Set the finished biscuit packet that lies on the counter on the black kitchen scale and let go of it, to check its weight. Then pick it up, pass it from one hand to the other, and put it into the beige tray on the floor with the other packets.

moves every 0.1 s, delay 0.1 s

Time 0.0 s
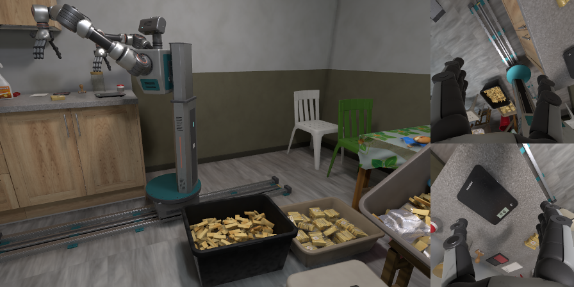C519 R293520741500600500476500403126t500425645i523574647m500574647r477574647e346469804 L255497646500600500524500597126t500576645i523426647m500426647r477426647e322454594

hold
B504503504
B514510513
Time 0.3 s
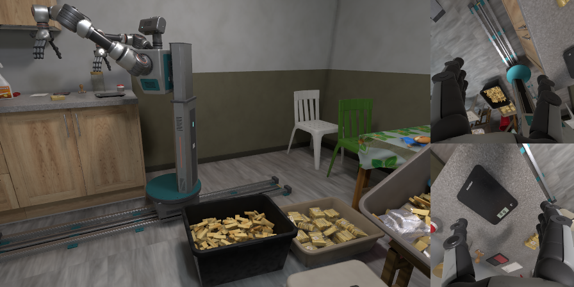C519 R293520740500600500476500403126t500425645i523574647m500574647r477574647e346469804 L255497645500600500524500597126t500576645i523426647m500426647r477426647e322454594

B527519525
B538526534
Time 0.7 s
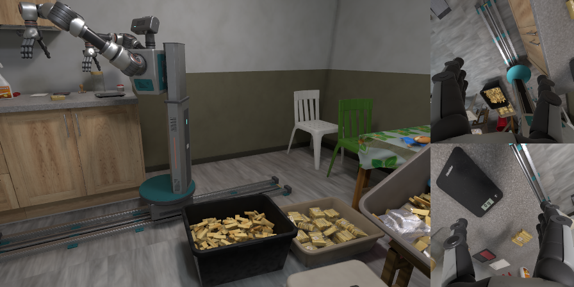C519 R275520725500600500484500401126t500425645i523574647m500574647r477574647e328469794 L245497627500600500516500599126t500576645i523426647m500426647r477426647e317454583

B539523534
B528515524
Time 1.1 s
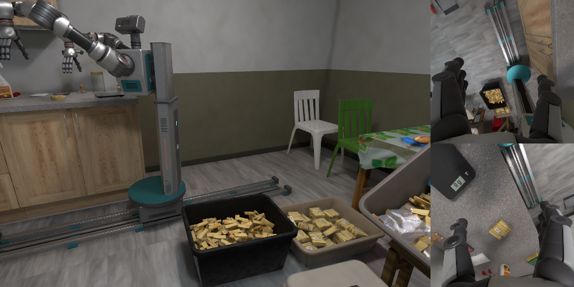C519 R254520705501600500493501400126t500425645i523574647m500574647r477574647e299469778 L234498605500600501507499600126t500576645i523426647m500426647r477426647e310454567

hold
hold
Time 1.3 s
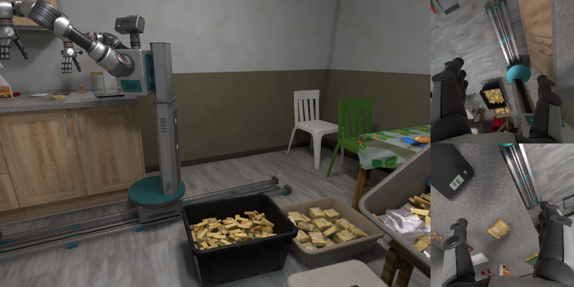C519 R255520706500600500493500400126t500425645i523574647m500574647r477574647e297469777 L235497606500600500507500600126t500576645i523426647m500426647r477426647e310454567

hold
hold
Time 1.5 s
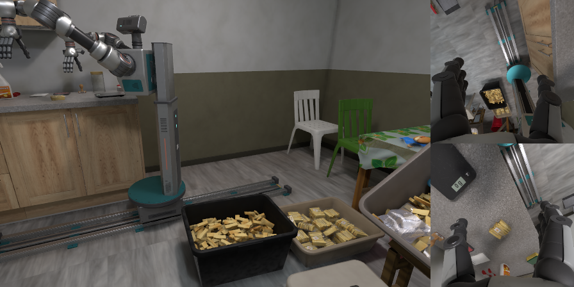C519 R257519706500600500493500400126t500425645i523574647m500574647r477574647e298469777 L236496607500600500507500600126t500576645i523426647m500426647r477426647e310454567

hold
hold
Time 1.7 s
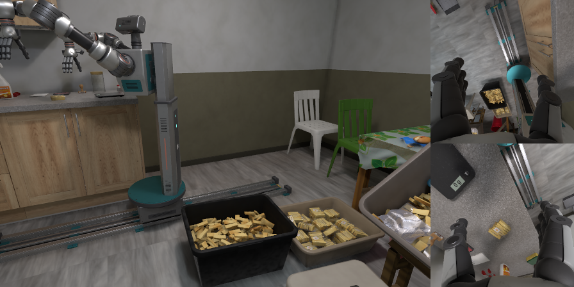C519 R255520706500600500493500400126t500425645i523574647m500574647r477574647e298469777 L235497606500600500507500600126t500576645i523426647m500426647r477426647e310454567

hold
hold
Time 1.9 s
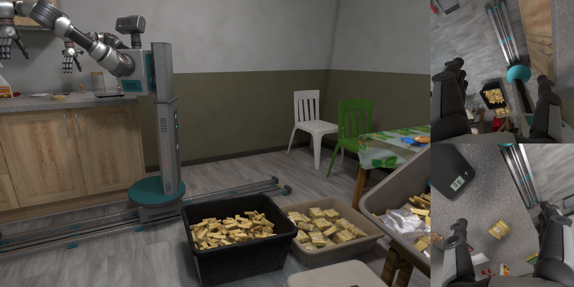C519 R256520706500600500493500400126t500425645i523574647m500574647r477574647e298469777 L235497606500600500507500600126t500576645i523426647m500426647r477426647e310454567

R494503501t500501500i500499500m500499500r500499500
R487507503500499500500t500503500
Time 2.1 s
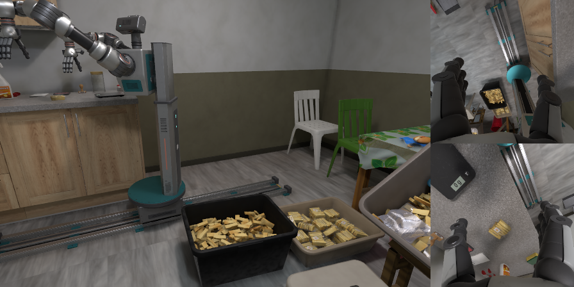C519 R256520706500600500493500400126t500425645i523574647m500574647r477574647e298469777 L235497606500600500507500600126t500576645i523426647m500426647r477426647e310454567

R481511505500495500500t500507502i500497501m500497501r500497501
R475514506500492500500t500501500i500498500m500498500r500498500
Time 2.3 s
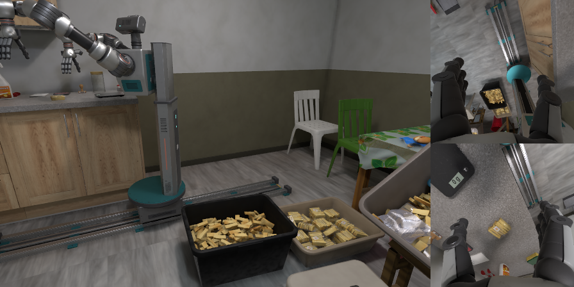C519 R252522707500600500494500400126t500427645i523573647m500573647r477573647e297470777 L235497606500600500507500600126t500576645i523426647m500426647r477426647e310454567

R469517507500489500500t500503501i500498501m500498501r500498501
R464519509500485500500t500512503i500494502m500494502r500494502
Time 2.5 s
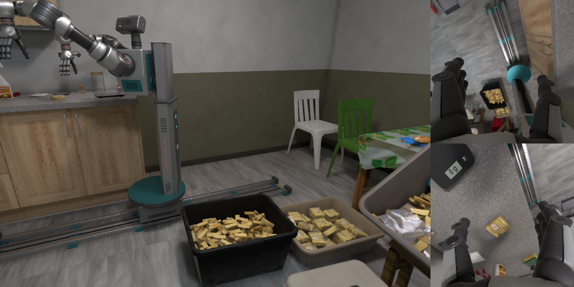C519 R246525708500600500501500400125t500429646i523571647m500571647r477571647e295473776 L235497606500600500507500600126t500576645i523426647m500426647r477426647e310454567

R462520510500483501500t500501500i500501500m500501500r500501500
R461522510500483501500t500507502i500496501m500496501r500496501
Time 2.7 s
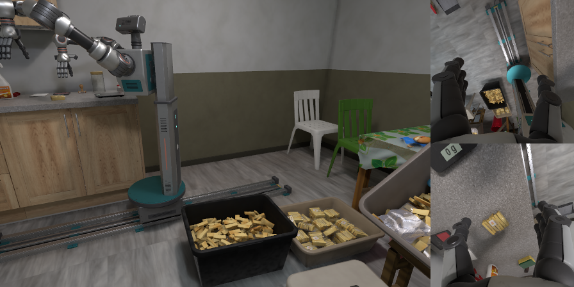C519 R238529710501600500513500401117t500434647i523569648m500569648r477569648e293477773 L235497606500600500507500600126t500576645i523426647m500426647r477426647e310454567

R460522510500483501500t500495497i500502498m500502498r500502498
R461522509500482501500t500499499i500501499m500501499r500501499
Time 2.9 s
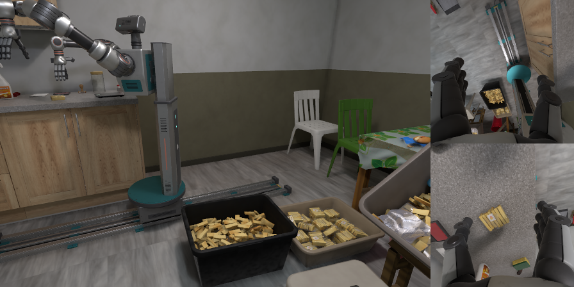C519 R230534713501600500526499403116t500434648i523568648m500568648r477568648e290481770 L235497606500600500507500600126t500576645i523426647m500426647r477426647e310454567

R464523508500483501500t500508501i500497501m500497501r500497501
R468524507501485501500t500497498i500500499m500500499r500500499
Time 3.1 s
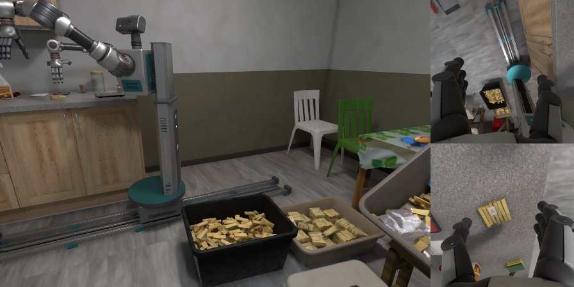C519 R221539715501600499539499408119t500433646i523569647m500569647r477569647e288485765 L235497606500600500507500600126t500576645i523426647m500426647r477426647e310454567

R475525506501486501500t500495498
R482526504500488501500t500493498
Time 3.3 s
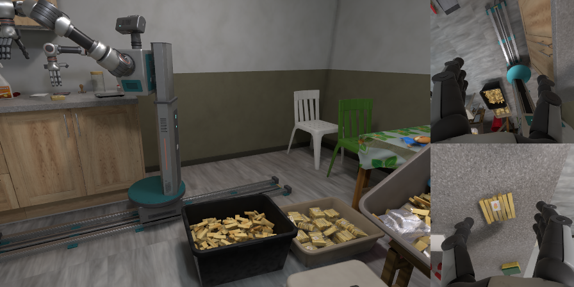C519 R215544716501600500549499413115t500435646i523567648m500567648r477567648e286490760 L235497606500600500507500600126t500576645i523426647m500426647r477426647e310454567

R489524503500492501500
R495521501500495501500
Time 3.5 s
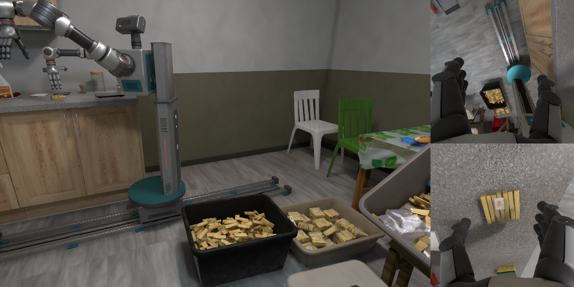C519 R211550717501600500556499417121t500430645i523568647m500568647r477568647e284494756 L235497606500600500507500600126t500576645i523426647m500426647r477426647e310454567

R498516501
R500512500500499501500
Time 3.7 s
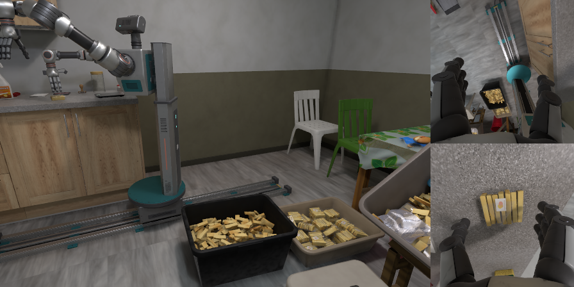C519 R211554717501600500558499419122t500430645i523569646m500569646r477569646e284497756 L235497606500600500507500600126t500576645i523426647m500426647r477426647e310454567

R500506500
hold
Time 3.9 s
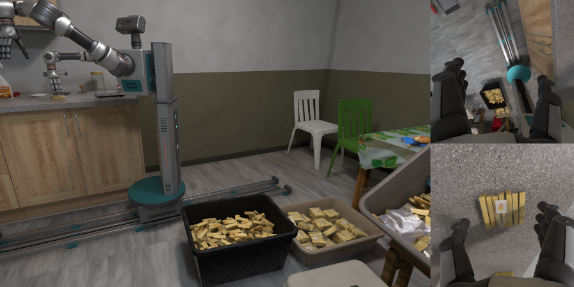C519 R211556717500600500559500419122t500429645i523569646m500569646r477569646e284498756 L235497606500600500507500600126t500576645i523426647m500426647r477426647e310454567

hold
hold
R501507499t500506500i500495500m500495500r500495500
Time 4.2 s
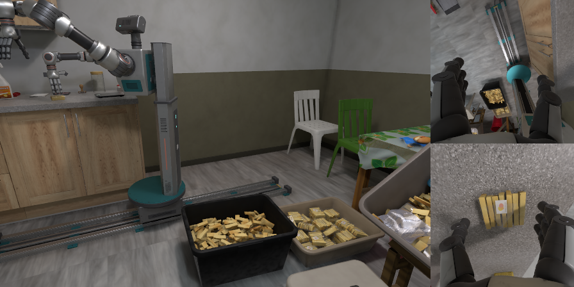C519 R211557717500600500559500419122t500429645i523569646m500569646r477569646e284499757 L235497606500600500507500600126t500576645i523426647m500426647r477426647e310454567

R501515499
R501520499i500495500m500495500r500495500
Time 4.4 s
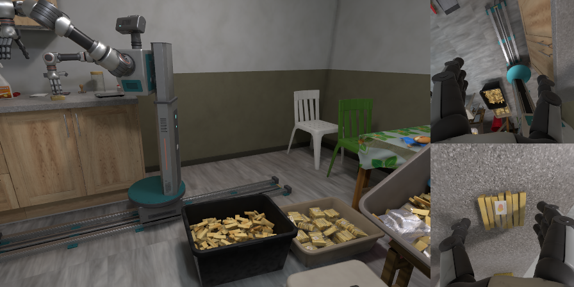C519 R211559717500600500559500419116t500432645i523566647m500566647r477566647e284499757 L235497606500600500507500600126t500576645i523426647m500426647r477426647e310454567

R501522499t500502500i500495500m500495500r500495500
R500519499500499500500t500502500i500495500m500495500r500495500
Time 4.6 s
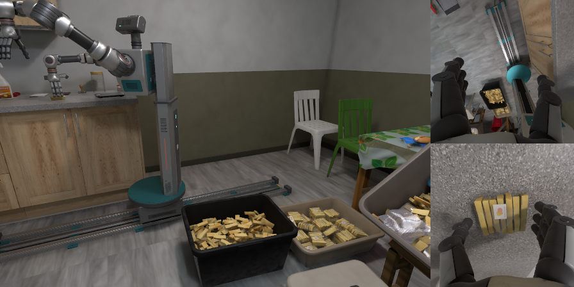C519 R211563717500600500559500419110t500435645i523563647m500563647r477563647e283501757 L235497606500600500507500600126t500576645i523426647m500426647r477426647e310454567

R500513499i500495500m500495500r500495500
R501506499t500503500i500495500m500495500r500495500
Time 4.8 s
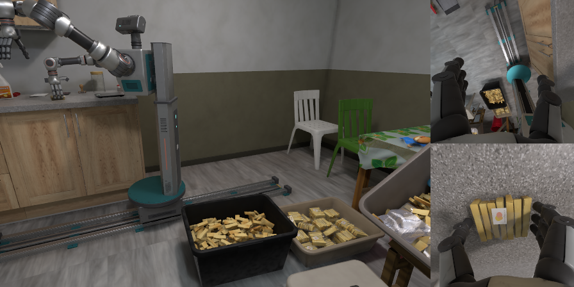C519 R211567716500600500559500420106t500436645i523560647m500560647r477560647e283503757 L235497606500600500507500600126t500576645i523426647m500426647r477426647e310454567

Rt500503499i500495500m500495500r500495500
R500500501t500504499i500495500m500495500r500495500
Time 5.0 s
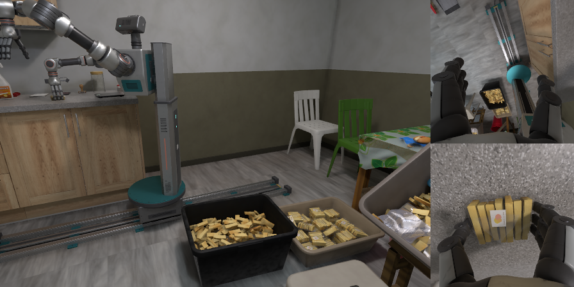C519 R211568716500600500559500420102t500438645i523557646m500557646r477557646e283504757 L235497606500600500507500600126t500576645i523426647m500426647r477426647e310454567

Rt500504500i500495500m500495500r500495500
Rt500504500i500495500m500495500r500494500
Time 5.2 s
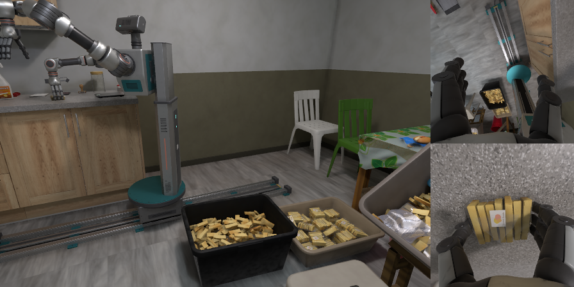C519 R211568716500600500559500420097t500440645i523554646m500554646r477555646e283504757 L235497606500600500507500600126t500576645i523426647m500426647r477426647e310454567

Rt500499500i500494500m500499500r500499500
Rt500503500i500499500m500499500r500499500
Rt500507501i500498500m500497500r500497500
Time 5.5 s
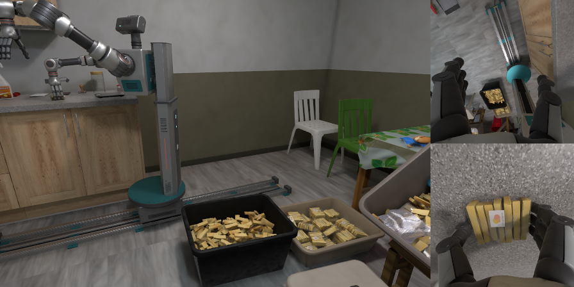C519 R211568716500600500559500420096t500439645i523552646m500553646r477553646e283504757 L235497606500600500507500600126t500576645i523426647m500426647r477426647e310454567

Rt500512502i500497501m500495501r500495501
Rt500512502i500495501m500494501r500494501
Rt500513501i500492501m500492501r500492501
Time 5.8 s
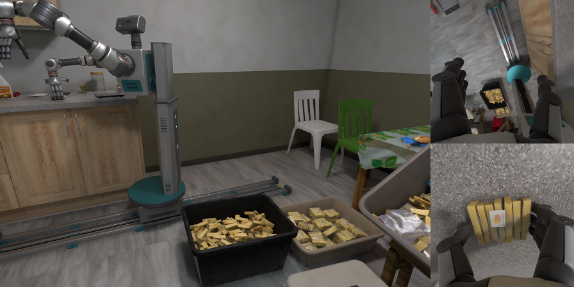C519 R211568717500600500559500420093t500442645i523552647m500552647r477553646e283504757 L235497606500600500507500600126t500576645i523426647m500426647r477426647e310454567

Ri500492500m500492500r500492500
Rt500511500
hold
R500499500
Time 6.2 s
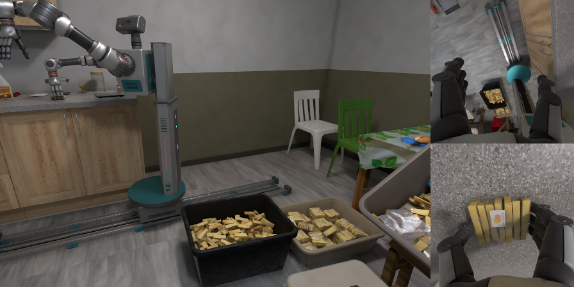C519 R211568717500600500559500420090t500443645i523550647m500551647r477551647e283504757 L235497606500600500507500600126t500576645i523426647m500426647r477426647e310454567

R500493499
R500485500
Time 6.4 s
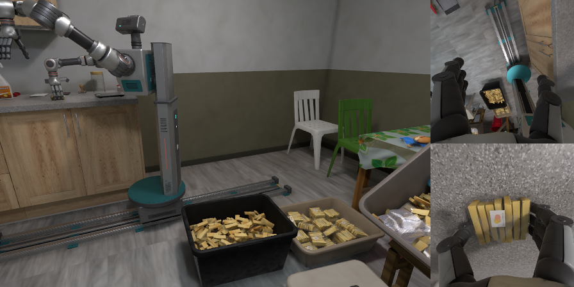C519 R211568717500600500559500420089t500443645i523550647m500550647r477551647e283504757 L235497606500600500507500600126t500576645i523426647m500426647r477426647e310454567

R501476500
R505470502
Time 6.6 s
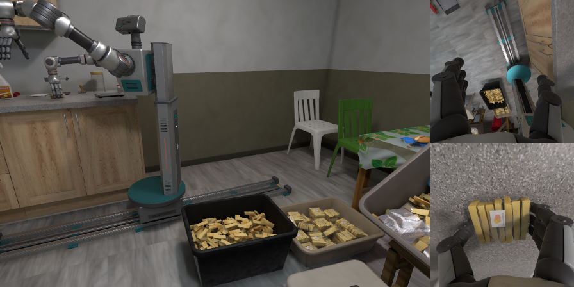C519 R211564717500600500559500420089t500443645i523550647m500550647r477551647e283503757 L235497606500600500507500600126t500576645i523426647m500426647r477426647e310454567

R515468507
R526470513
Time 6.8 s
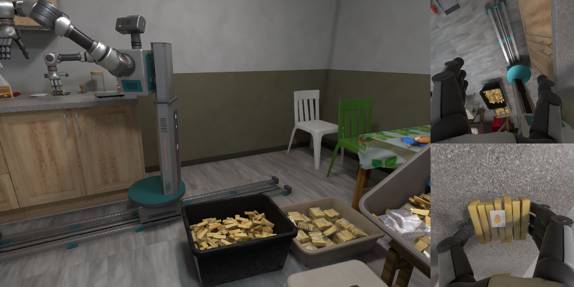C519 R213557717500600500559500420089t500443645i523550647m500550647r477551647e284499758 L235497606500600500507500600126t500576645i523426647m500426647r477426647e310454567

R537480519
R544492523e519482551
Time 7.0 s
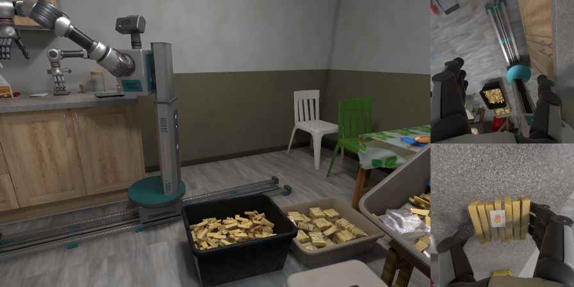C519 R219551720499600500559501420089t500443645i523550647m500550647r477551647e286494766 L235497606500600500507500600126t500576645i523426647m500426647r477426647e310454567

R547498524500501499500e522487550
R547500523
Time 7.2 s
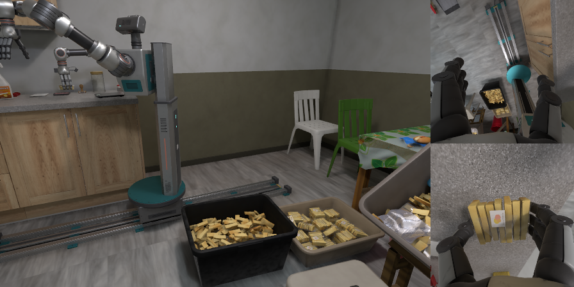C519 R229550725499600500559501419089t500443645i523550647m500550647r477551647e290490778 L235497606500600500507500600126t500576645i523426647m500426647r477426647e310454567

R547500522
R547500523
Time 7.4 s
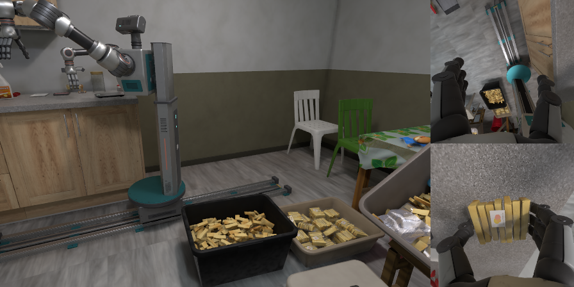C519 R239550730499600500559501419089t500443645i523550647m500550647r477551647e295488788 L235497606500600500507500600126t500576645i523426647m500426647r477426647e310454567

R548501524
R548500523
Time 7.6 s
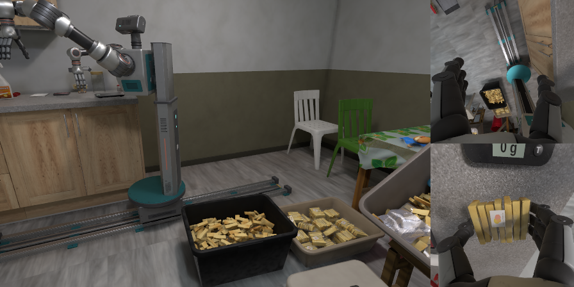C519 R249550735499600500559501419089t500443645i523550647m500550647r477551647e301487797 L235497606500600500507500600126t500576645i523426647m500426647r477426647e310454567

R547500523
R547500523
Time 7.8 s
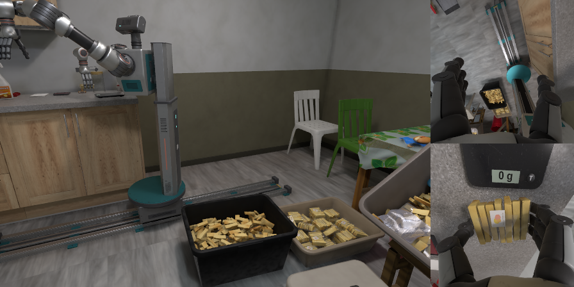C519 R260550740499600500559501419089t500443645i523550647m500550647r477551647e307487805 L235497606500600500507500600126t500576645i523426647m500426647r477426647e310454567

R547500523
R547501523e535502529
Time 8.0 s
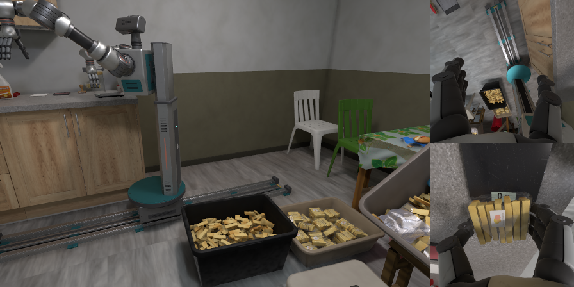C519 R270550745499600500559501419089t500443645i523550647m500550647r477551647e314488813 L235497606500600500507500600126t500576645i523426647m500426647r477426647e310454567

R545501522e536502527
R542502521
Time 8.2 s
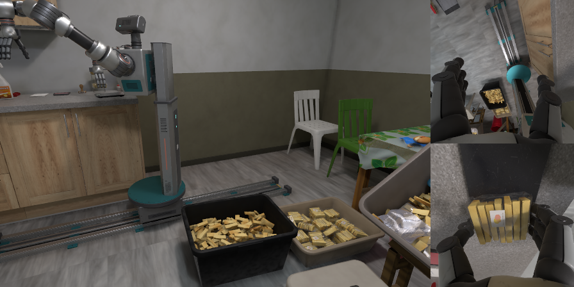C519 R280550750499600500559501419089t500443645i523550647m500550647r477551647e322488819 L235497606500600500507500600126t500576645i523426647m500426647r477426647e310454567

R537507518
R530512514
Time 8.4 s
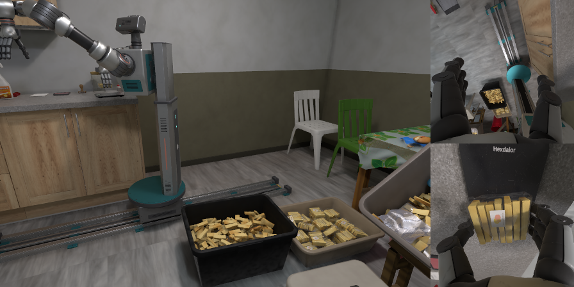C519 R289550755499600500559501419089t500443645i523550647m500550647r477551647e330490825 L235497606500600500507500600126t500576645i523426647m500426647r477426647e310454567

R519517510
R510519505
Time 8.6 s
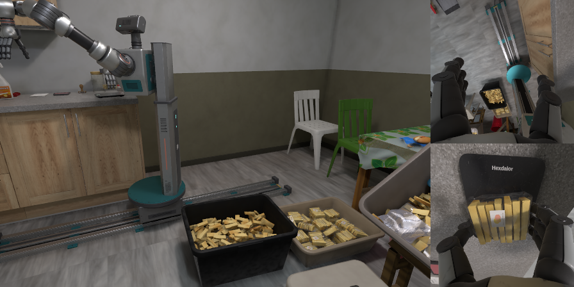C519 R294553757499600500559500419089t500443645i523550647m500550647r477551647e335492828 L235497606500600500507500600126t500576645i523426647m500426647r477426647e310454567

R503516502
R501512500
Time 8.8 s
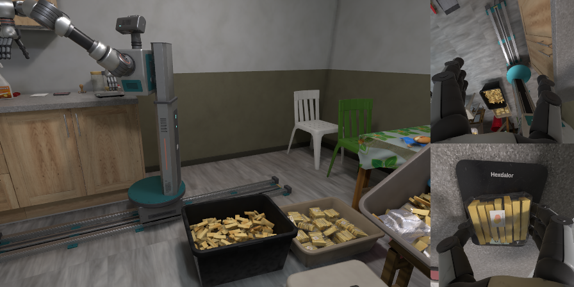C519 R296558758500600500559500419089t500443645i523550647m500550647r477551647e337494830 L235497606500600500507500600126t500576645i523426647m500426647r477426647e310454567

R500507500
hold
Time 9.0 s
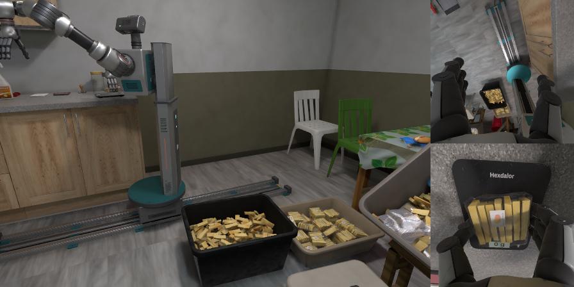C519 R296560758500600500559500419089t500443645i523550647m500550647r477551647e337496830 L235497606500600500507500600126t500576645i523426647m500426647r477426647e310454567

hold
hold
R500504500
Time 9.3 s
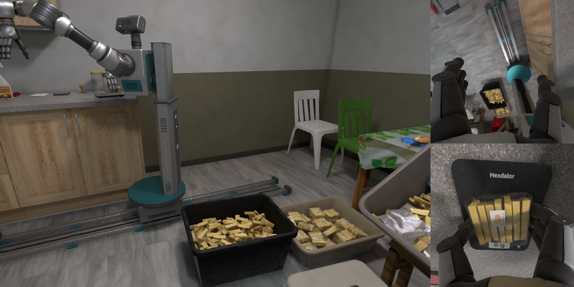C519 R296560758500600500559500419089t500443645i523550647m500550647r477551647e337496830 L235497606500600500507500600126t500576645i523426647m500426647r477426647e310454567

R500508501
R500508501
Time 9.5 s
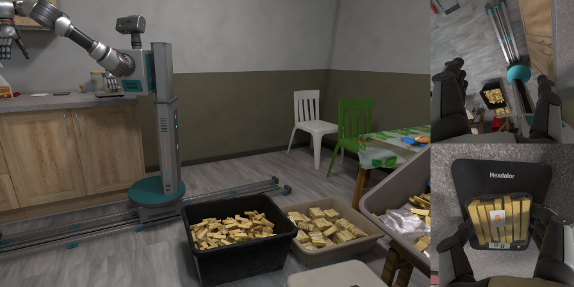C519 R296561758500600500559500419089t500443645i523550647m500550647r477551647e337496830 L235497606500600500507500600126t500576645i523426647m500426647r477426647e310454567

R500506501
hold
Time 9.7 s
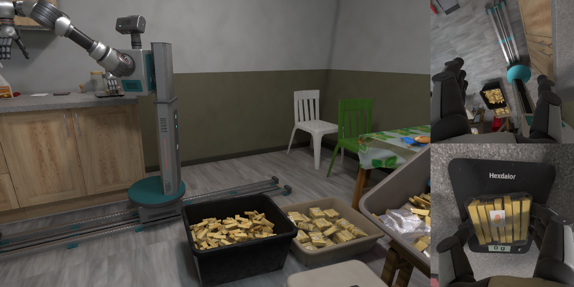C519 R296563759500600500559500419089t500443645i523550647m500550647r477551647e337497830 L235497606500600500507500600126t500576645i523426647m500426647r477426647e310454567

hold
hold
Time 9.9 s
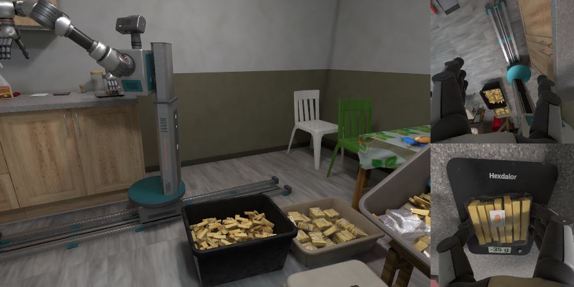C519 R296563759500600500559500419089t500443645i523550647m500550647r477551647e337497830 L235497606500600500507500600126t500576645i523426647m500426647r477426647e310454567

Rt500508501i500496500m500496500r500496500
R500499500t500503500i500499500m500499500r500499500
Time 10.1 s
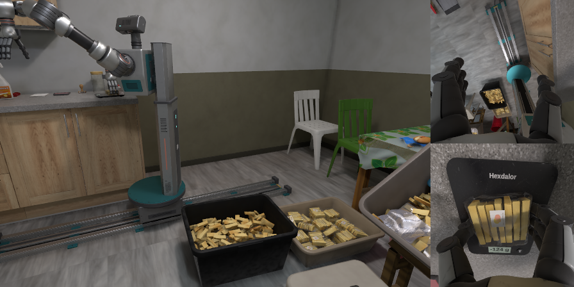C519 R296563759500600500559500419089t500443645i523550647m500550647r477551647e337497830 L235497606500600500507500600126t500576645i523426647m500426647r477426647e310454567

Rt500499500i500501500m500501500r500501500
Rt500499500i500501500m500501500r500501500
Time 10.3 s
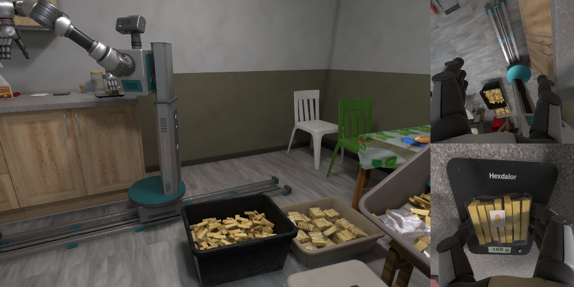C519 R296563759500600500559500419090t500443645i523550647m500551646r477551646e337497830 L235497606500600500507500600126t500576645i523426647m500426647r477426647e310454567

Rt500498500i500502500m500502500r500502500
R500499500t500498500i500502500m500502500r500502500
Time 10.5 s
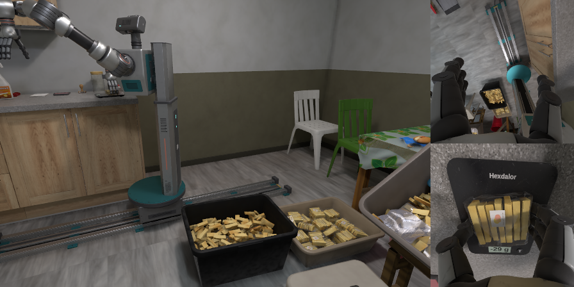C519 R296563759500600500559500419093t500441645i523552647m500552646r477552646e337497830 L235497606500600500507500600126t500576645i523426647m500426647r477426647e310454567

R500493500t500495500i500507500m500507500r500506500
R500485500t500492500i500512500m500511500r500511500
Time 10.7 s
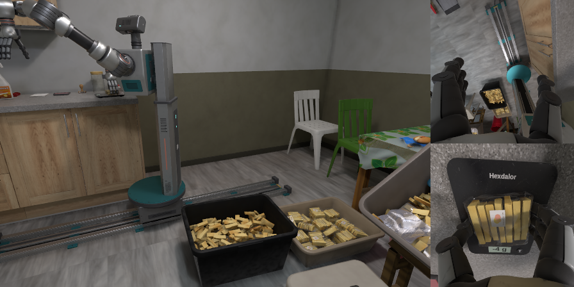C519 R296563759500600500559500419096t500440645i523553647m500553647r477554646e337497830 L235497606500600500507500600126t500576645i523426647m500426647r477426647e310454567

R500480500t500490500i500511500m500511500r500511500e502490499
R500479500t500494501i500510500m500510500r500510500
